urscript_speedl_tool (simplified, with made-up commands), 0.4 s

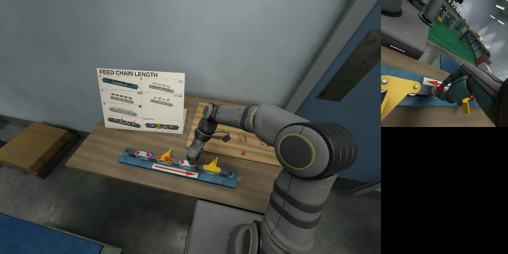R 17 568 293, 0 100 0, -70 0 -71, 4, tips 13 29 105, 13 52 105, 6 38 53. Base. Head 13 50. Camera 1503, 0 77 64, 100 0 0

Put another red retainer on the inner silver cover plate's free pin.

speedl(in_tool([0.000, 0.001, 0.002, 0.00, 0.00, -0.01]), a=5)
rq_move(255)
set_thumb([0.000, 0.000, 0.000])
set_index([0.000, 0.000, 0.000])
set_middle([0.000, 0.000, 0.000])
set_base([0.000, 0.000, 0.000])
set_head([0.00, 0.00])
